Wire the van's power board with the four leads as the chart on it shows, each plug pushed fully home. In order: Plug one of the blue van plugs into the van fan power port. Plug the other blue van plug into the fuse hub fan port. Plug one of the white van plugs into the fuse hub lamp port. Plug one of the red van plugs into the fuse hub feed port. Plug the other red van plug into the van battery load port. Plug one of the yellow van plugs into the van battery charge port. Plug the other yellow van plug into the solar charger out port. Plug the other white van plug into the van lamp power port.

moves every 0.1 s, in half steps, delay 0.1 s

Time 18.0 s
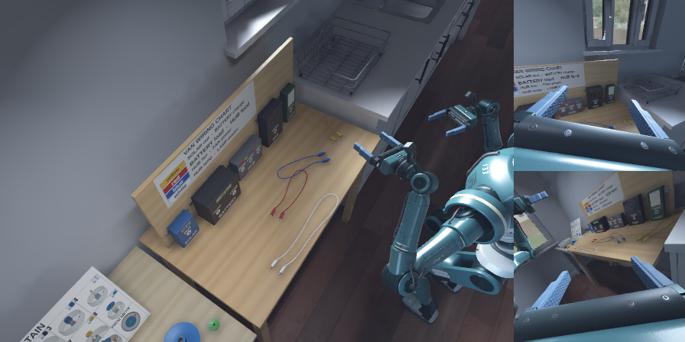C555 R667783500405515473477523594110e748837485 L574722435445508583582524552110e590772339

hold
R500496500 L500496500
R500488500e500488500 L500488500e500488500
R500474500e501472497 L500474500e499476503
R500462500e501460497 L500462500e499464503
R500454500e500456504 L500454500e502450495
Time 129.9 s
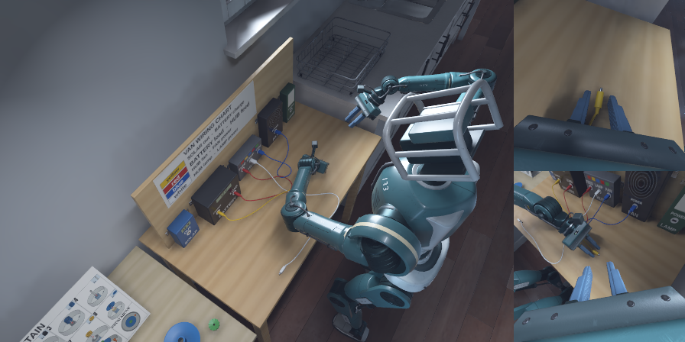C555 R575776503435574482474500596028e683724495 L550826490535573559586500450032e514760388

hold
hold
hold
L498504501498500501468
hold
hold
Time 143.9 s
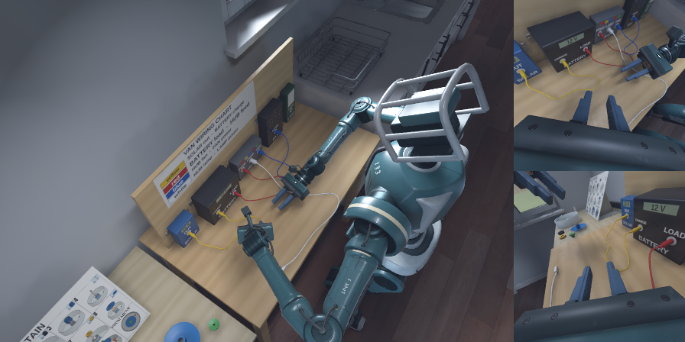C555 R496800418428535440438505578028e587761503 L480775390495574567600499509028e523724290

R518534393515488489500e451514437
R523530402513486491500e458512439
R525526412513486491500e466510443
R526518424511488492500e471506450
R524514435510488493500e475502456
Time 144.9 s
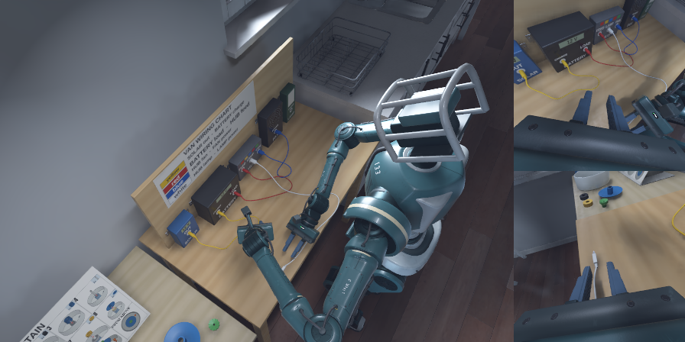C555 R506812377446556437424500565028e570766477 L480775390495574567600499509028e523724290

R500500500
hold
hold
R487510479500496500500
R475518459500494500500
R469522448500492500500
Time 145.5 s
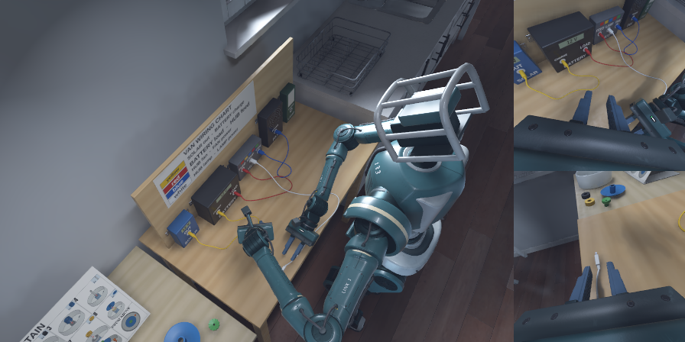C555 R505814373448556436422500563028e568765474 L480775390494574567600499509028e523724290

R471522454500492500500
R479520471
R491520487
R496520495
R496520495
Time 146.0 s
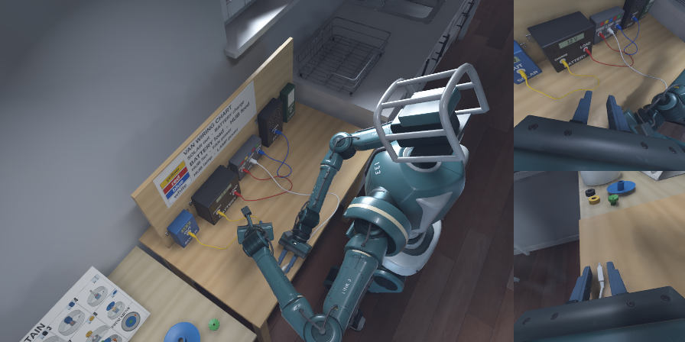C555 R499820364451556433420500560028e563762462 L480775390495574567600499509028e523724290

R498516497
R502512499
R500510500
R500510500
R500510500
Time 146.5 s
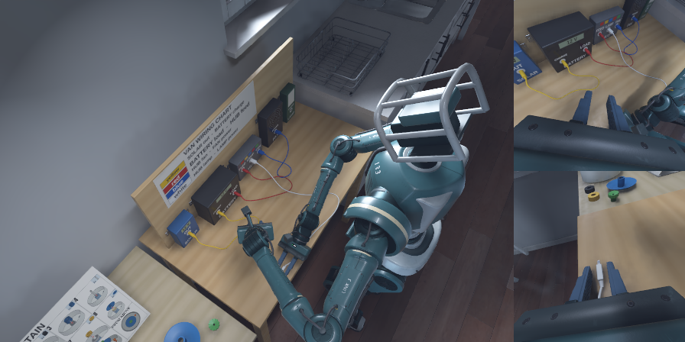C555 R499823364450556433420500560028e563764459 L480775390494574567600499509028e523724290

hold
hold
R498502501
R498498501504502499500
R501496504
R504496505
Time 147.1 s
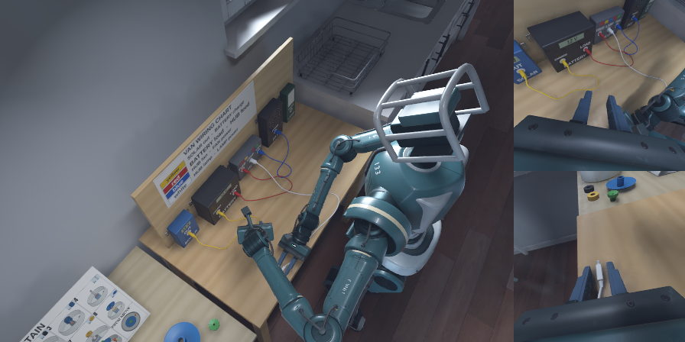C555 R499823364450557434420500560028e563764459 L480775389495574567600499509028e523724290

R504502505
R503506500
hold
R500502500
R500502500500500500473
hold
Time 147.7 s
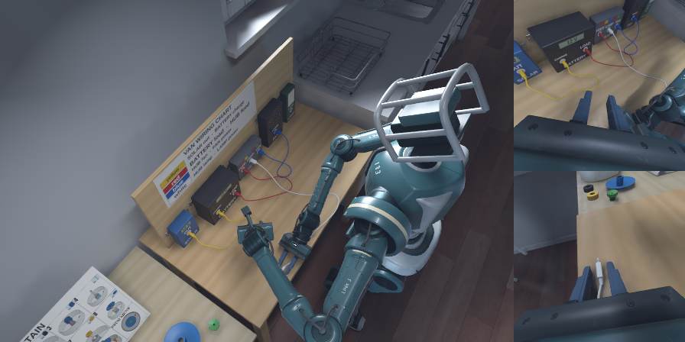C555 R500823365450556434420500561028e564764460 L480775390495574567600499509028e523724290

hold
hold
R498502501
hold
R500498503
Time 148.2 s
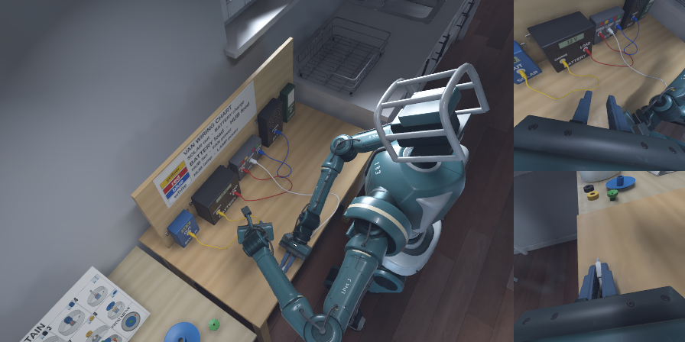C555 R500823365450556434420500560009e564765460 L480775390495574567600499509028e523724290

R498482511502502503500e505500516
R497460522504504505500e505496531
R496450545506508505500e508492549
R494450566510510507500e509488560
R491450583514514509500e515486568
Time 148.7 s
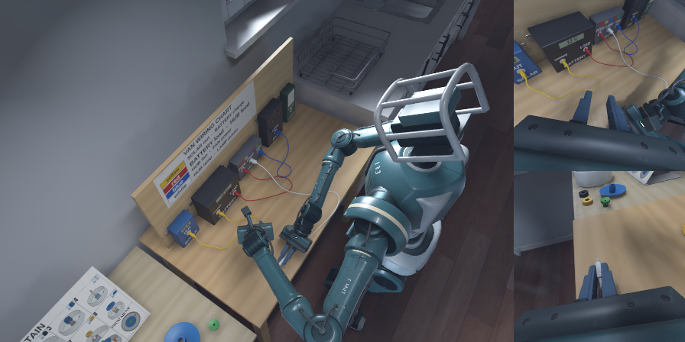C555 R499815372445557439423494564009e565764467 L480775389495574567600499509028e523724290

R491454593515516511500e519484567
R491464600518516511500e523484565
R493474606520518510500
R495482608520520510500
R497490608521520509500
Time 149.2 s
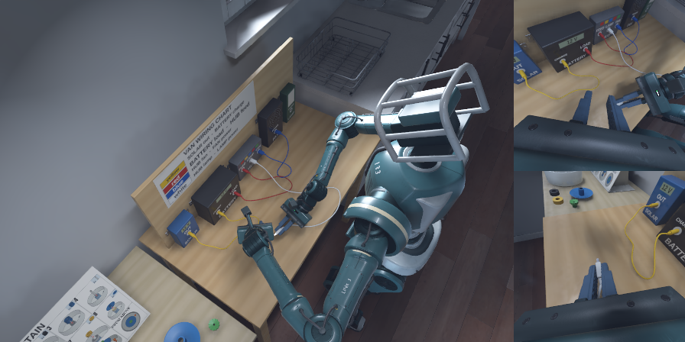C555 R497805399431560458435476572009e570760485 L480775390495574567600499509028e523724290

R501496613523522508500
R502498615523522508500
R505500615523522508500e537494545
R508500616525522507500e538494542
R511500613526522506500
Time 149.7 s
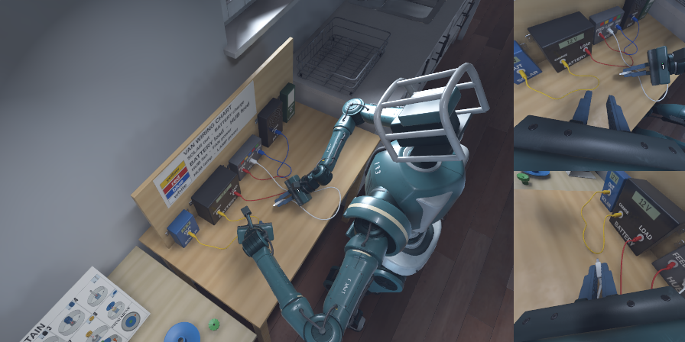C555 R498804430421560486453456576009e579756499 L480775390495574567600499509028e523724290

R514498614526522506500
R516498614525524504500
R518498613525524504500
R521498613527522503500
R524496614528522502500
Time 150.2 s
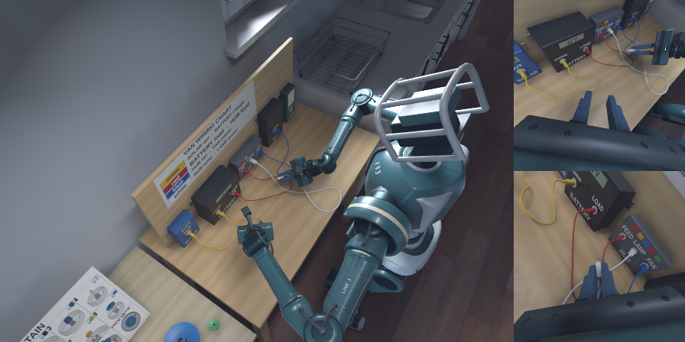C555 R502803461419556517471436571009e589753508 L480775390495574567600499509028e523724290

R527496612528524502500
R530496612528524502500
R532496608527524500500
R533496607527524500500
R538496606529524499500
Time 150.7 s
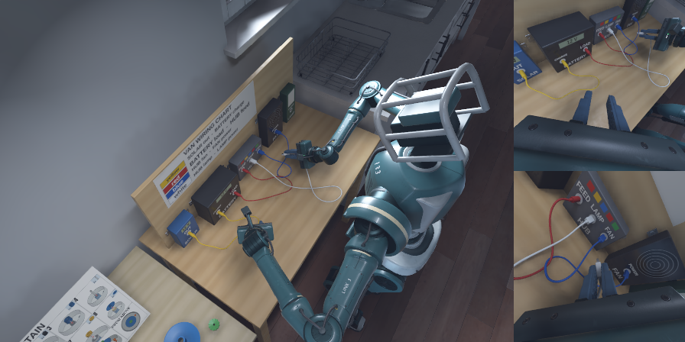C555 R510802491426547548486419557009e597749515 L480775390495574567600499509028e523724290

R540496602529524499500
R540494599529524499500
R542494598529522499500
R545494596529522499500
R546494590529524499500
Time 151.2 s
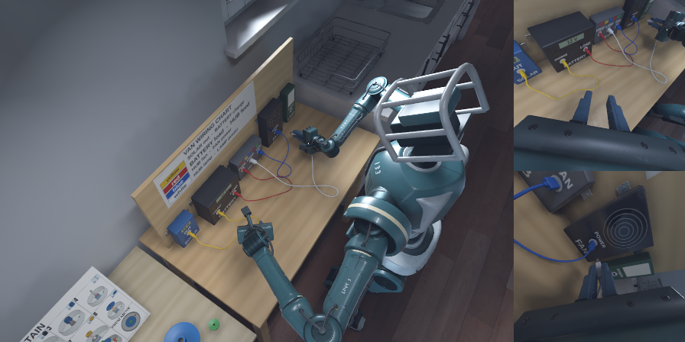C555 R520801518439531573495407536009e605748519 L480775390495574567600499509028e523724290

R546494587530524498500
R545494586530522498500
R542498581528520497500
R533502572524518500500
R520510565520516500500
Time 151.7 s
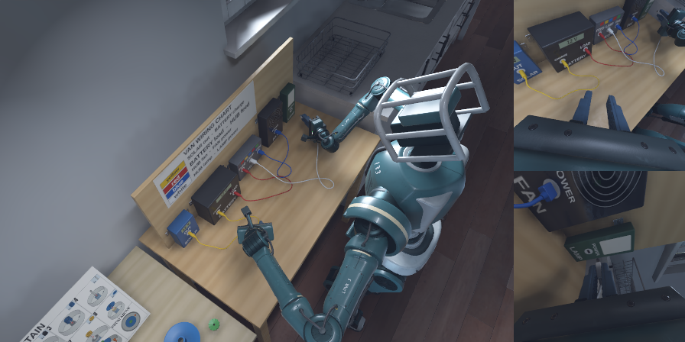C555 R532800542457510589498401511009e609749520 L480775390495574567600499509028e523724290

R504516556516512498500
R483522545509506499500
R468526534504502499500
R475518520
hold
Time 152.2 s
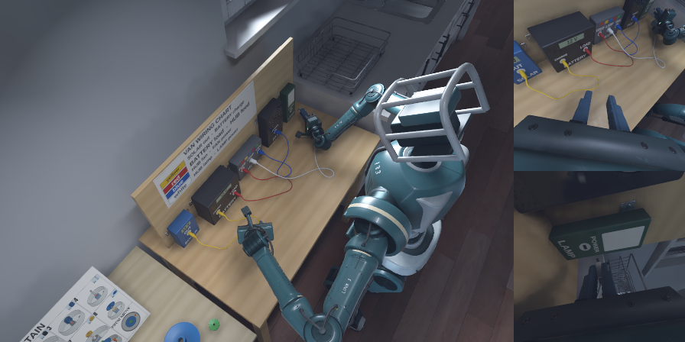C555 R530805555464500593498400500009e605755516 L480775390495574567600499509028e523724290

hold
hold
hold
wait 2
R488510507
R476520515498500501500
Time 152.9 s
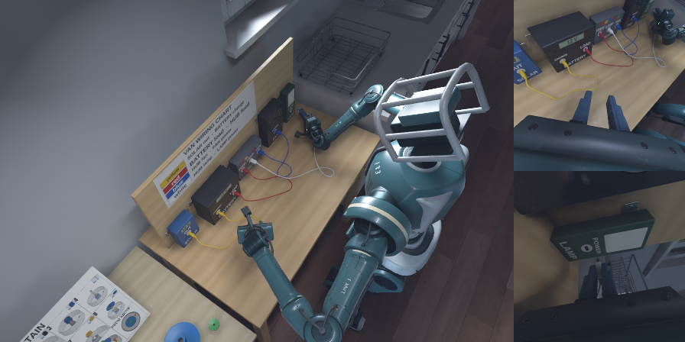C555 R529806555464501593498400500009e604755516 L480775390495574567600499509028e523724290

R472524516
R476522515497500500500
R481514511
R486504508
R490500507
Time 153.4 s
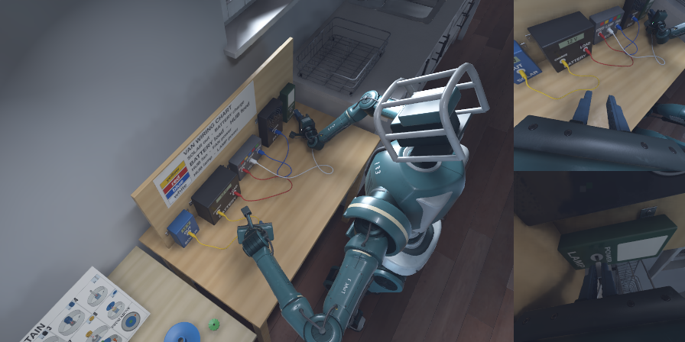C555 R523811559464502593498400502009e598759511 L480775390495574567600499509028e523724290

R490500507
R488498507
R484498509
R479498513
R478498514
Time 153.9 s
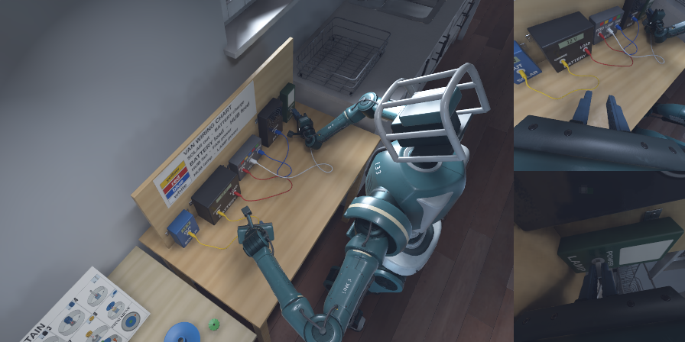C555 R522811560465502594498400502009e597760510 L480775389494574567600499509028e523724290

R481496511
R486496508
R492496503
R499496498
hold
